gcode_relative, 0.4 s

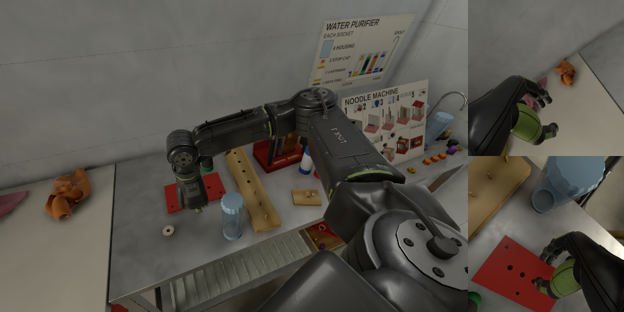R 454 -179 891, 59 -17 -79, -76 22 -62, 30, tips 15 25 124, 23 70 125, 6 69 126, -10 40 66, -21 39 60. L 422 256 1181, 1 0 -100, -99 17 -1, 35, tips 15 -22 124, 24 -72 126, 6 -72 125, -10 -40 66, -21 -39 60. Base. Head -37 43. Camera 89 -48 1398, 58 -43 -69, -60 -80 0

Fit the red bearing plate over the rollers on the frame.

T1 G91 G1 X-0.6 Y2.2 Z-15.3
